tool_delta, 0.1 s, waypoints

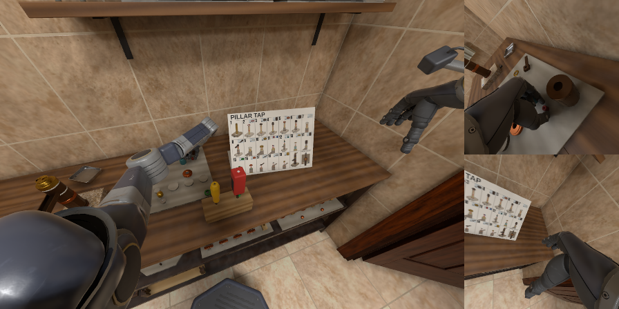R 402 227 310, 0 100 0, 31 0 95, 96, tips 15 -12 123, 21 106 124, 4 106 125, -13 107 122, -28 104 102. L -216 588 584, 0 100 0, 100 0 -2, 8, tips 15 -30 124, 15 -63 125, 6 -44 74, -10 -40 66, -22 -39 60. Base. Head 18 44. Camera 615, 0 70 72, 100 0 0

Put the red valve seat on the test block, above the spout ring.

R500500500 L500500500500500500499t500498500i500502500m500500500r500500501l500501500 B500500499 E497501
